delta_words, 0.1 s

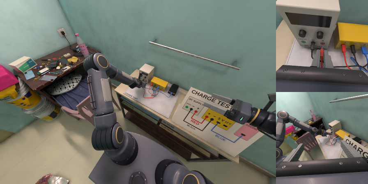R 341 361 233, -65 27 71, 76 30 58, 110. L 58 660 624, 41 66 63, 84 0 -55, 10. Base. Camera 1435, 0 79 61, 100 0 0

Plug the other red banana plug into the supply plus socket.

R right 0 L right 2 up 1 away 3 tipaway 0 close 10 B500500500
